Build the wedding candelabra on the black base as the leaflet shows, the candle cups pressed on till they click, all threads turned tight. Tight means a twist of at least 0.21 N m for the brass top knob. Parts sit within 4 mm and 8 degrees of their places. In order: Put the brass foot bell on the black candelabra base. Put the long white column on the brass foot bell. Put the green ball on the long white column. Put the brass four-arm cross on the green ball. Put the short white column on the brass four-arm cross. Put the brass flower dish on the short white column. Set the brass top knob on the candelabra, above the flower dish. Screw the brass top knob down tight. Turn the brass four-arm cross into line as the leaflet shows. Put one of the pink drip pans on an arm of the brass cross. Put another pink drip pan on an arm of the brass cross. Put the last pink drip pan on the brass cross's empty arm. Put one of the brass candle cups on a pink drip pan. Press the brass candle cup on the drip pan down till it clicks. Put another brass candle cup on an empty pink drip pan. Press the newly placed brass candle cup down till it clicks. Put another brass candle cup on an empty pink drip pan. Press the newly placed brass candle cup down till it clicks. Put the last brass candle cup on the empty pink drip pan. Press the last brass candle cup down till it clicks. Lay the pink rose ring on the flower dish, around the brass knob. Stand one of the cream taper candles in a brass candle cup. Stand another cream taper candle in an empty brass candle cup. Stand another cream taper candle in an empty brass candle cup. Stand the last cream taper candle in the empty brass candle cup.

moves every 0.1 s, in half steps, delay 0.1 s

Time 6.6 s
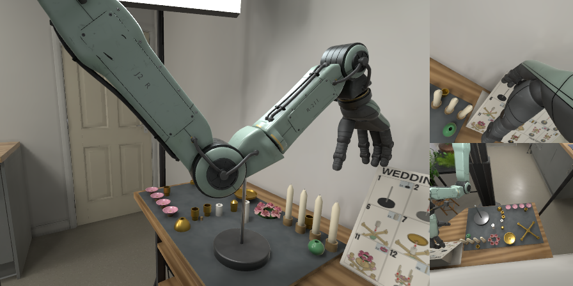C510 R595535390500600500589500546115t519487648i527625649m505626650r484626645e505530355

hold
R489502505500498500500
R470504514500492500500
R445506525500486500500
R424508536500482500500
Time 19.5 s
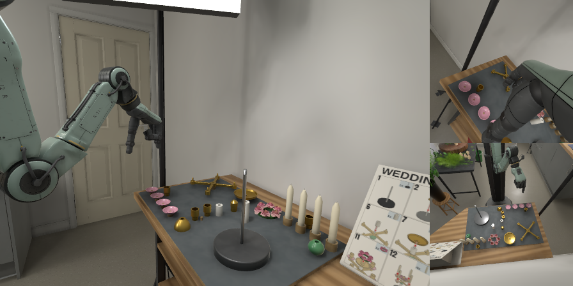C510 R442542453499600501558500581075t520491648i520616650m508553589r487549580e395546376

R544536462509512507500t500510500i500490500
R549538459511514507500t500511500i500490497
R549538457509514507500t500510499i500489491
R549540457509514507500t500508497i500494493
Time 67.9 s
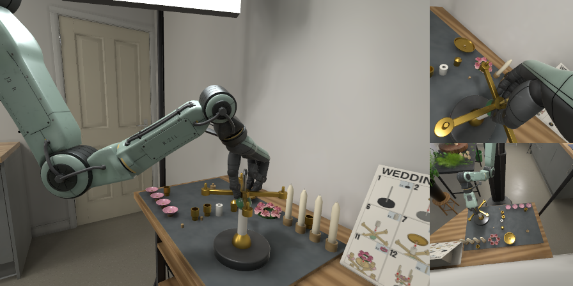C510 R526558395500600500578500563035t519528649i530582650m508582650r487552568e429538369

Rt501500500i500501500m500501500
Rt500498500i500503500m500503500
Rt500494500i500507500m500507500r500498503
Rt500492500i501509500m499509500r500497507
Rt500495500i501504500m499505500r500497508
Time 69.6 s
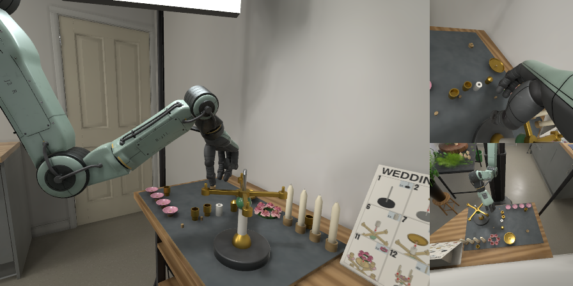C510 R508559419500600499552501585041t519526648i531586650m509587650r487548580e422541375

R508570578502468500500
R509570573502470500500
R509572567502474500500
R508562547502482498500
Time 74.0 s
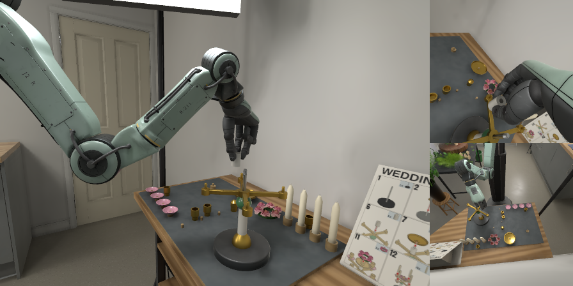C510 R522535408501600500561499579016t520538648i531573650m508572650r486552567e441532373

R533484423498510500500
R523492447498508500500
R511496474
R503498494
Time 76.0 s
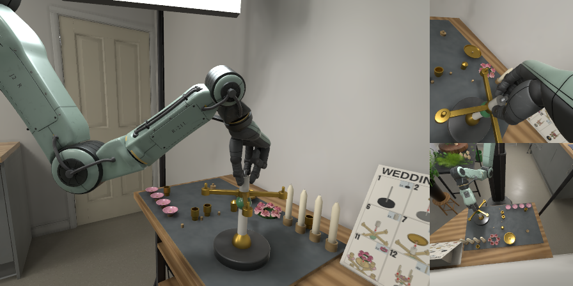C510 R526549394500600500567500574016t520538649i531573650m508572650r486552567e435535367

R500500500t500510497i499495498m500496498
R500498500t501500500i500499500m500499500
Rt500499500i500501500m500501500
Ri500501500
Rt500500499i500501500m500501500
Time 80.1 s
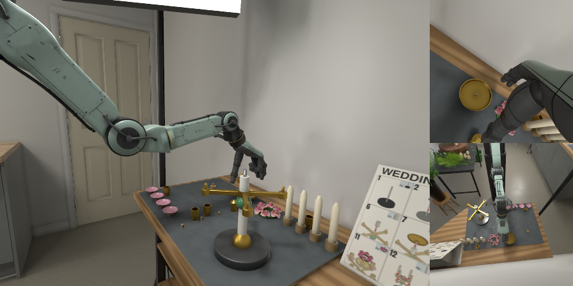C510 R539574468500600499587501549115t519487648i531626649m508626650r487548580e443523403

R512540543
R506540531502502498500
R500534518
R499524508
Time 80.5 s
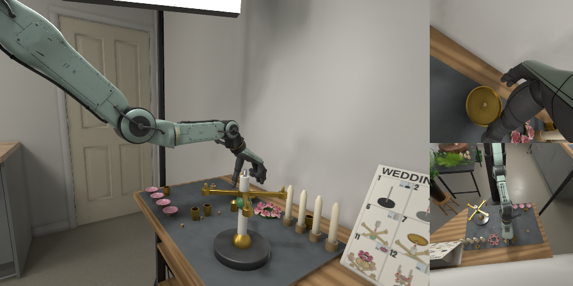C510 R541583478500600499588500547115t519487648i531626649m508626650r487548580e447516410

R500512502
hold
hold
hold
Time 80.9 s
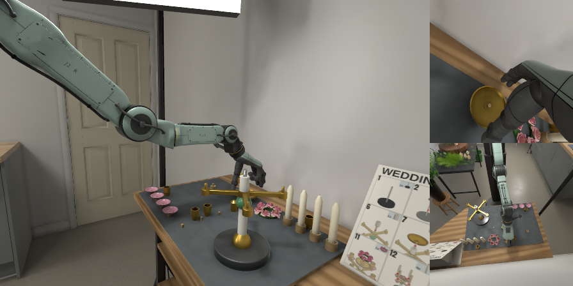C510 R541586479501600500589500547115t519487648i531626649m508626650r487548580e448515410

R499516504500502500500
R497532506500502502500
R497536506
R497532506t500501501i500495501m500498500
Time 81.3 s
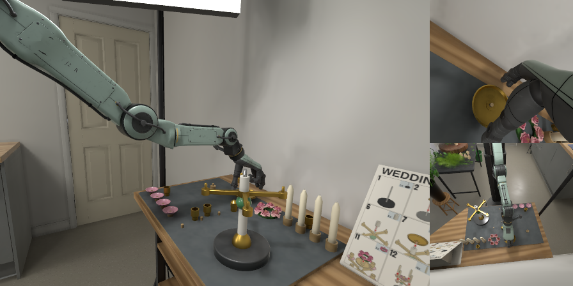C510 R541590479500600500589500546115t519487648i531626649m508626650r487548580e449514412

R497520506t500504501i500492501m500495500
R498510502t500505501
Rt500505501i500495500m500496500
Ri500495500m500495500
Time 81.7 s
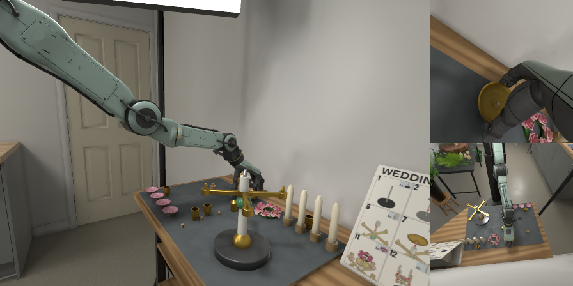C510 R541595481500600500589500546111t519490648i531618650m508622650r487548580e450511413

R500500500t500502500i500495500
Ri500496500m500495500
Ri500499500m500495500
Rt500497499i500501500m500495500
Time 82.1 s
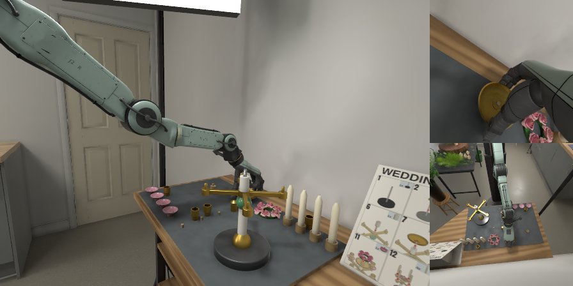C510 R541595481500600500589500546102t519494649i531612650m508617650r487548580e450511413

Rt500494499m500495500
Rt500503501i500498500m500499500
Rt500515503i500493501m500495500r500501498
Rt501526503i499488501m500490500r500500496
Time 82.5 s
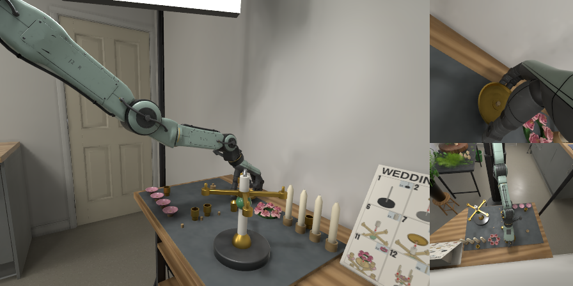C510 R541595481500600500589500546104t519490648i531613650m508613650r487548580e450511413

Rt501529501i499486501m500486499
Rt501526501i499486501m500486499r500500497
Ri499485501m500486499r500500497
Rr500500497
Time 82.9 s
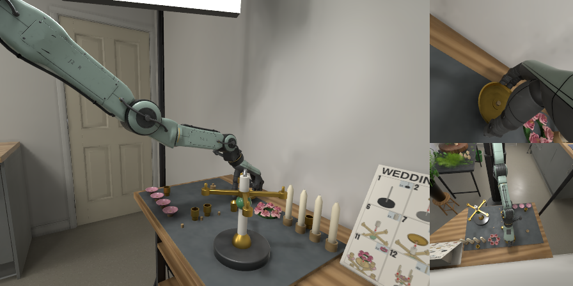C510 R541595480500600500589500546093t520500650i531611650m508612650r487548576e450511413

Rr500501497
Rr500501497
hold
R500496500r500501497
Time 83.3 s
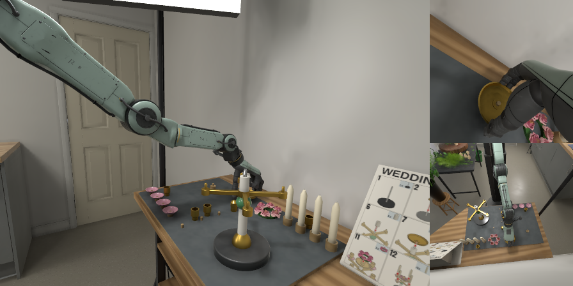C510 R541595481500600500589500546093t520500650i530611650m508612650r487549572e450511413

hold
hold
Rt500525501r500501498
hold
R500488500
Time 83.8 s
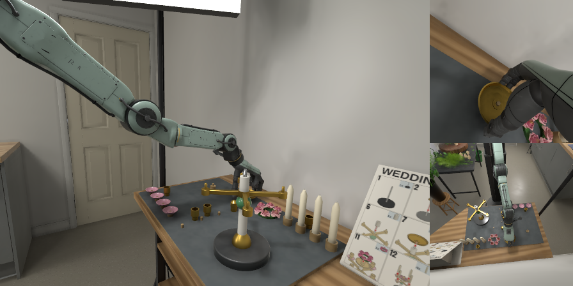C510 R541595481500600500589500546093t520500650i530610650m508612650r486551568e450511413

R500466500
R500448488
R500442468
R502440449
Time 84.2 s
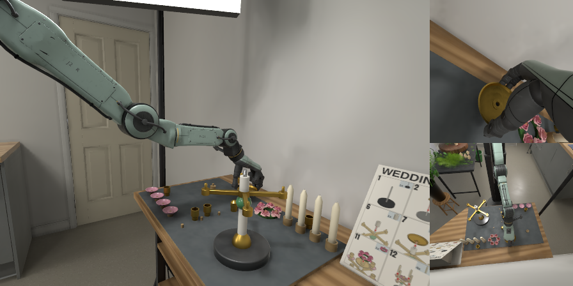C510 R541588480500600500589500546093t519499650i530610650m508612650r486551567e448515411

R503438431
R504438421
R505438417
R505436417
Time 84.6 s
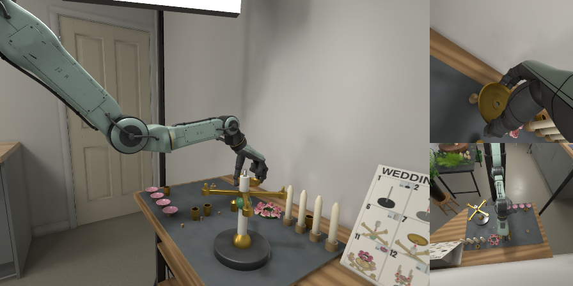C510 R541575466500600500589499546093t519499650i530610650m508612650r486551567e443523402

R505434417
R505436417
R505436415
R505434415
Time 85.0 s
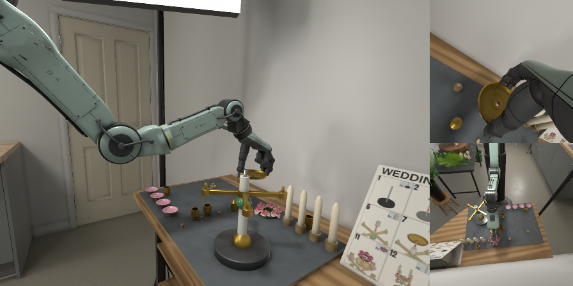C510 R542561448500600501589499546093t519499650i530610650m508612650r486551567e443527393

R505434415
R507434414
R507436416
R503438415
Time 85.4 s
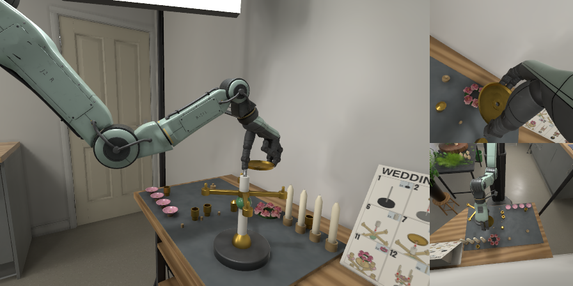C510 R543546429500600501589499546093t519499650i530610650m508612650r486551567e445527386

R496446408
R488458405
R477474402
R469486399
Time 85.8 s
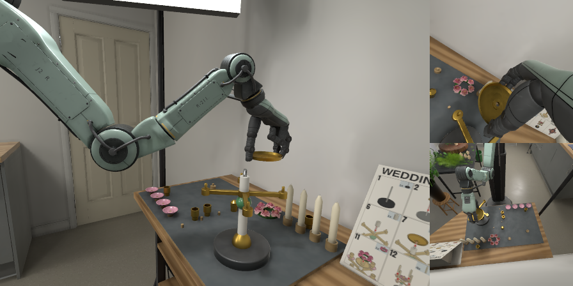C510 R542535410500600501589499546093t519499650i530610650m508612650r486551567e448527378

R463496402
R461502412
R465506432
R476504457
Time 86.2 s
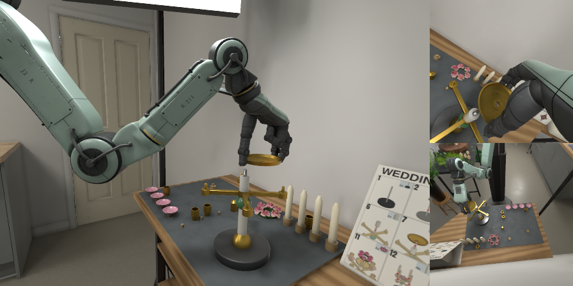C510 R534534389500600501589499546093t519499650i530610650m508612650r486551567e443531369

R490502481
hold
R502500502498500500500
hold
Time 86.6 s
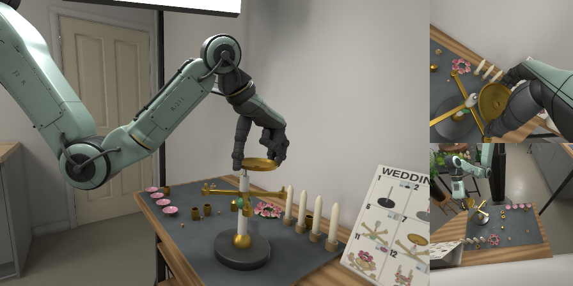C510 R531534383500600500589500546093t519499650i530610650m508612650r486551567e441532366

hold
R492500513
R483502528502500502500
R479502539504500501500
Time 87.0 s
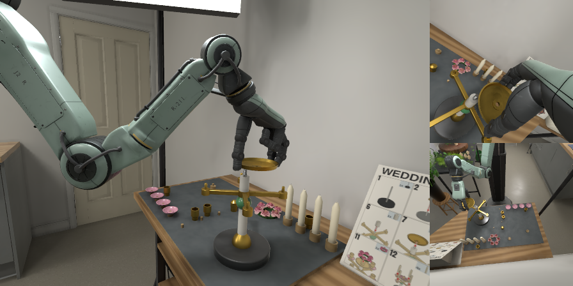C510 R531534384500600500589500546093t519499650i530610650m508612650r486551567e440533367

R479504541504500501500
R482508535
R487514524502500502500
R493520511
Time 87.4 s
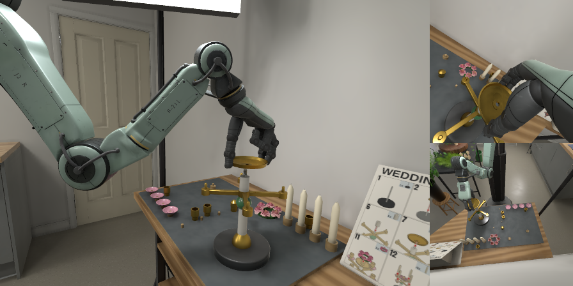C510 R526536393499600502589500546093t519499650i530610650m508612650r486551567e437534370

R498524502
R500526500
R498526500
R498514500
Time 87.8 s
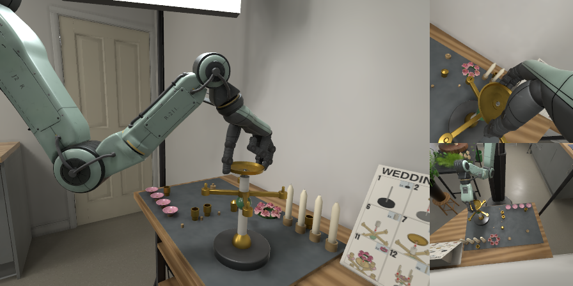C510 R526541394498600503589500546092t519499650i530610650m508612650r486551567e434536370

hold
hold
Rt500519501i500489500m500490499
Rt500506501i500496500m500496500
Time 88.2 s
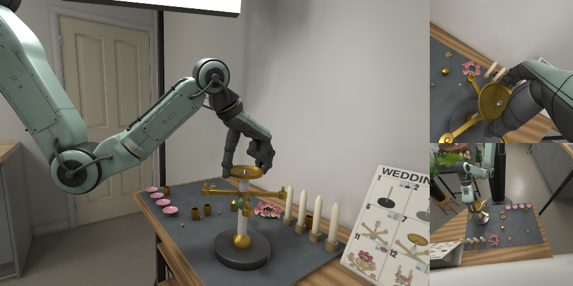C510 R525543394498600503589500546092t519500650i530610650m508612650r486551567e433537370

Rt500499500i500501500m500501500
hold
Ri500501500m500501500
R500498500t500500501i500501500m500501500
Rt500498500i500503500m500503500
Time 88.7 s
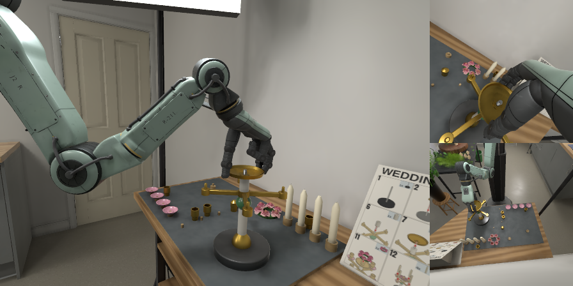C510 R525543394498600503589500546097t519497650i531612650m508614650r486551567e433537370

Rt501494499i500506501m500507500r500499504
Rt501493498i500507500m500507500r500497507
Rr500498509
Rt500498499i500502499r500499507
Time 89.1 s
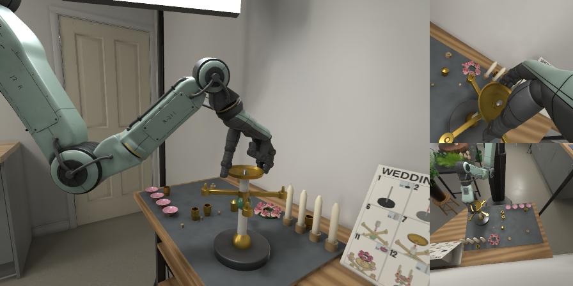C510 R525543394498600503589500546109t519492649i531619651m508620650r487550571e433537370

Rr500500505
Rt500501501i500501500r500500503
R500502500
Rr500500501
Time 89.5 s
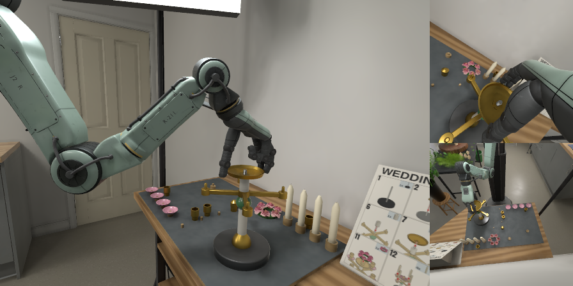C510 R525543394498600503589500546112t519490648i531621650m508621650r487548579e433537370

hold
hold
R498488502
R497476506t500502500i500499500m500498500
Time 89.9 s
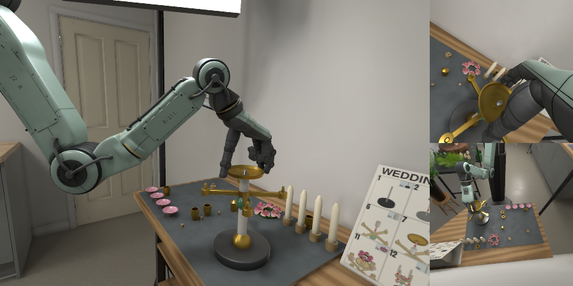C510 R525543394498600503589500546112t519491649i531622650m508621650r487548580e433537370

R496468515t500506500i500495500m500495500
R493470527t500509500i500492500m500492500
R493490543t500510500i500490500m500490500
R495512557t500510500i500490500m500489500
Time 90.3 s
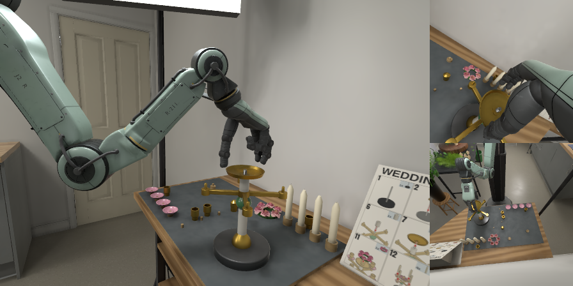C510 R524537399499600503589500546097t520499649i531614650m508615650r487548580e435535372

R496526563498500498500t500511500i500490500m500489500
R498528563t500511500i500490500m500489500
R497532559t500511500i500490500m500489500
R499534557t500510500i500489500m500489500
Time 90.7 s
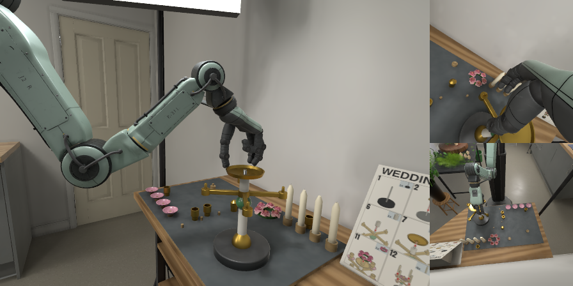C510 R524542412499600501589500546070t520512649i531601650m508601650r487548580e433536377

R503538554500498500500t500510500i500489500m500490500
R505542552i500495500m500495500
R505544552t500502500i500496500m500496500
R506544550500500498500t500498500m500499500
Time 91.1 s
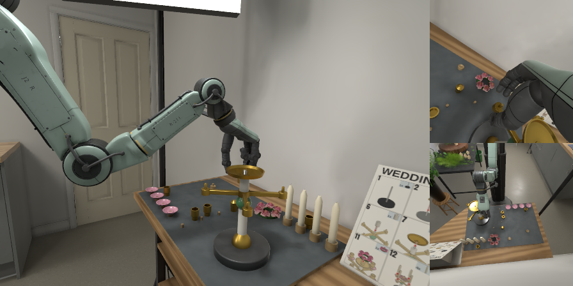C510 R524551424498600501589501546049t520522649i531591650m508590650r487548580e431537381

R506544550t500505499i500494499m500496499r500500499
R506544550t500501500i500499500m500499500r500500501
R506544548t500502500
R504544548t500499500i500502500r500500501
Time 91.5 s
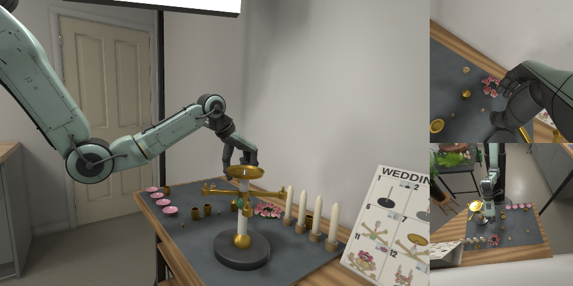C510 R526561435499600500589501546044t520524648i531587650m508588650r487548580e429537384

R504548546500500498500m500501500
R504550544
R503550542
R503552540
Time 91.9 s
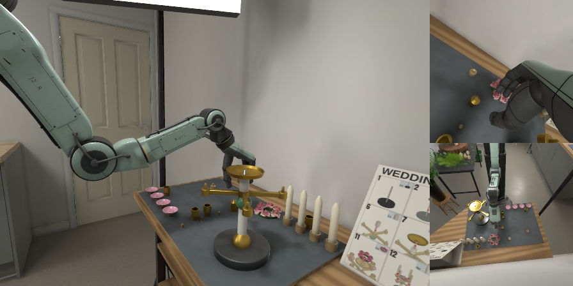C510 R527572445499600500589501546046t520524648i531588650m508589650r487548580e429536388

R500552532
R499548522
R498538514
R497526508
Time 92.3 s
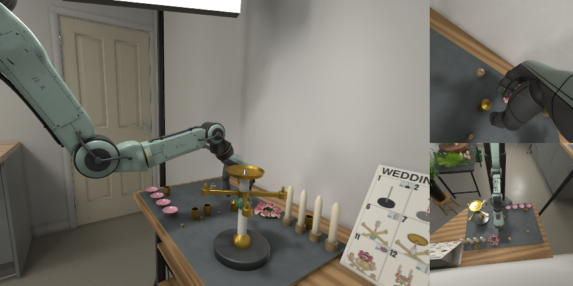C510 R527583452499600500589501546046t520523648i531588650m508589650r487548580e429535391

R498512502
R498504500
hold
hold
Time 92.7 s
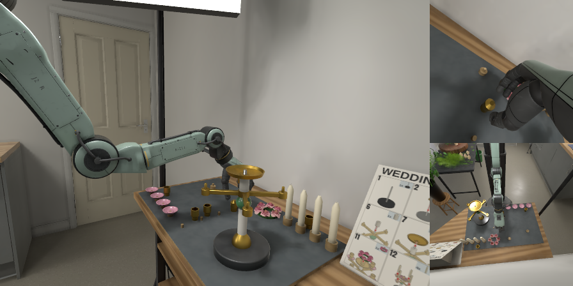C510 R527585453500600500589500546046t520523648i531588650m508589650r487548580e428536391

R498516502
R497534506498500500500
R495540509
R495534511t500501500i500499500m500498500
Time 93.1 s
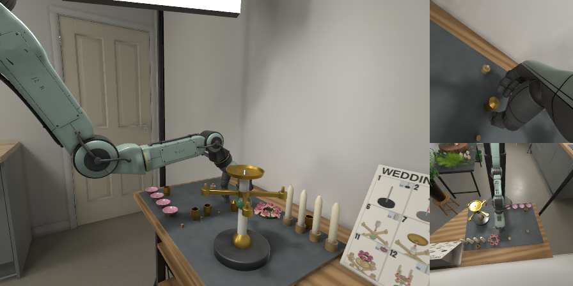C510 R526590454499600500589501546046t520523648i531588650m508589650r487548580e428536391

R497524506t500505500i500495500m500495500
hold
R500502500t500504500i500495500m500495500
Rt500503500i500495500m500495500
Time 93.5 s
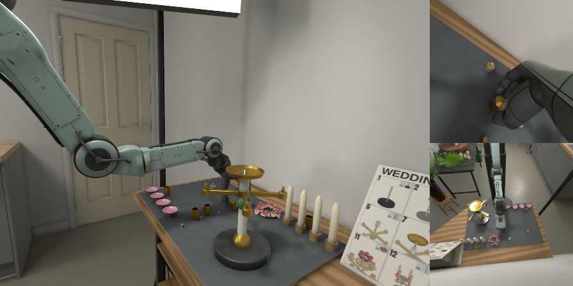C510 R526594455500600499589501546037t520528648i531584650m508584650r487548580e428535392

Rt500503500i500495500m500495500
Rt500503500i500495500m500495500
Rt500504500i500495500m500495500
Ri500495500m500495500
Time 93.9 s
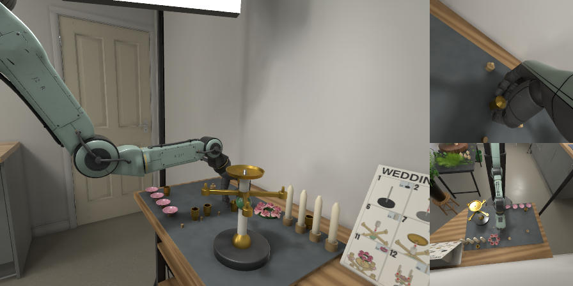C510 R526595455500600499589501546028t520531648i531578650m508578650r487548580e428535392

Rt500504500i500495500m500498500
Rt499500500i500499500
Rt500505499i499498499m500497499r500500498
Rt501510498i499496499m500495498r500500496
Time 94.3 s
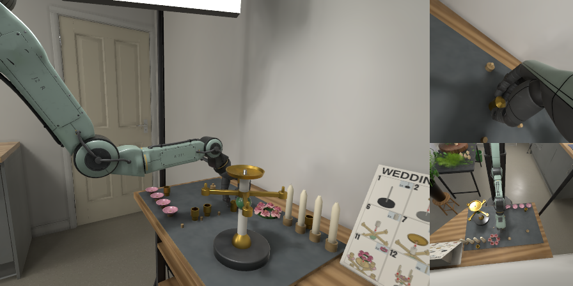C510 R526595455500600500589501546025t520532649i531575650m508576650r487548580e428535392

Rt501511497i499495498
Rt501511498i499494499m499494498r500500496
Rm499493498r500500497
Rr500500497
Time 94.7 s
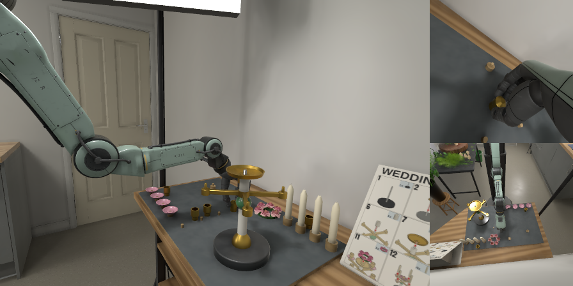C510 R526595455500600499589501546022t520534649i531574650m508575650r487549575e428535392

R500496500t501511497r500501497
R500478498
R501456494t501512497i500494498r500501497
R507436479r500501497
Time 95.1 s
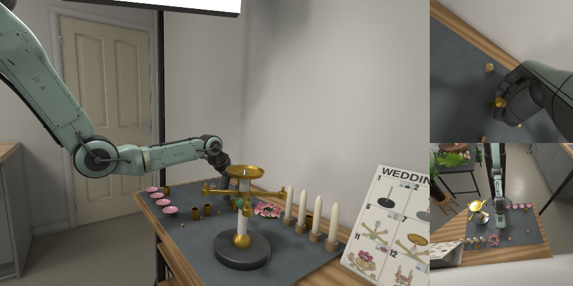C510 R526591454500600500589500546022t520534649i530574650m508575650r487549572e428536391

R511424462t501513497i499494498r500501497
R514416452500500500500r500501497
R517412445r500501498
R517412443
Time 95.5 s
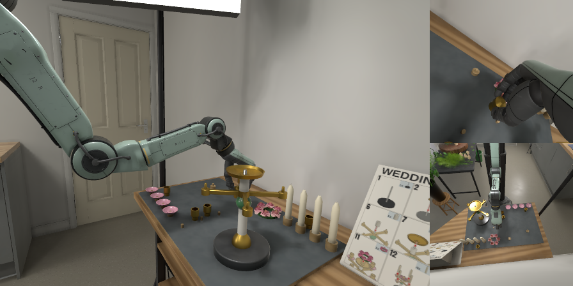C510 R528575446500600500589500546022t520534649i531574650m508575650r486551568e429536389

R517410443
R517410443
R517410445
R517412443
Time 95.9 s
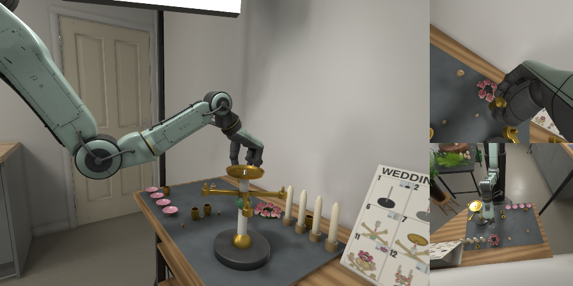C510 R532555433500600500589500546022t520534649i531574650m508575650r486551567e434534386

R515412444
R508414438
R497422430
R485440417
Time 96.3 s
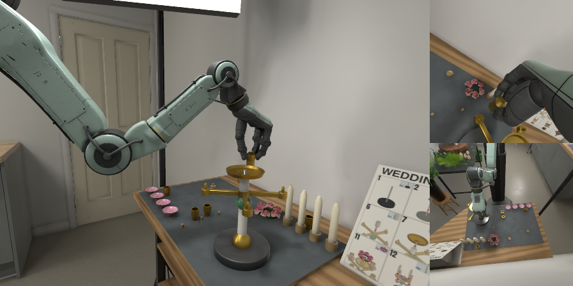C510 R534537420500600500589500546022t520534649i531574650m508575650r486551567e441530383

R478458408
R477482402
R482500404
R488506419
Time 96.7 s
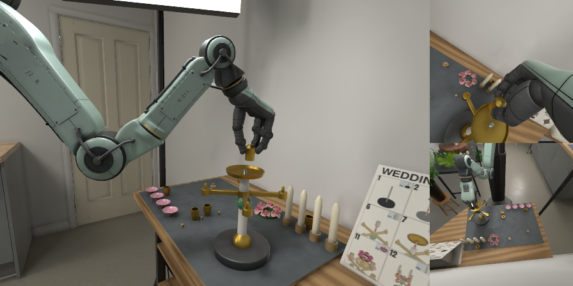C510 R529530400501600500589500546022t520534649i531574650m508575650r486551567e443531375

R493506442
R496502472
R499502492
hold
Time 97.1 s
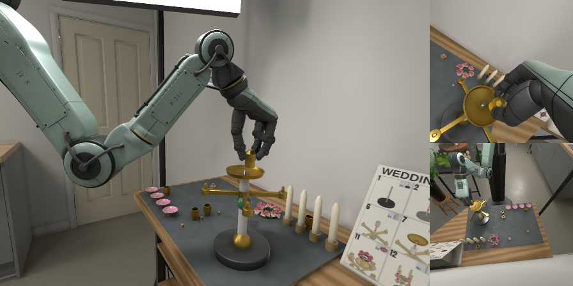C510 R528531390500600500589500546022t520534649i531574650m508575650r486551567e441532369

hold
R494500513500500498500
R487504524499500494500
R487510524t500512497m500493497
